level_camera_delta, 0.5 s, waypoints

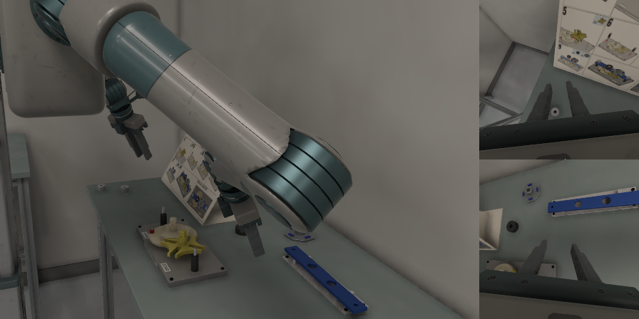R 53 488 960, 26 86 43, 30 36 -89, 56. L -311 465 1525, 27 88 38, 81 0 -58, 34. Base. Camera 592, 1 30 96, 100 -4 0

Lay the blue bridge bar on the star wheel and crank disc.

R581511496489576534500 L500500500499500500500 B500500500
